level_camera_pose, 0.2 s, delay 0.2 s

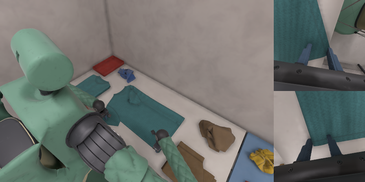R 162 1110 443, 0 100 0, 66 0 75, 39. L -290 1110 690, 0 100 0, -66 0 -75, 41. Base. Camera 1124, 0 73 68, 100 0 0
R541777361500600500566500575039 L428777422500600500434500425041 B500500500

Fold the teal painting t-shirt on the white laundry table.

R541778362500600500566500575029 L428778423500600500434500425031
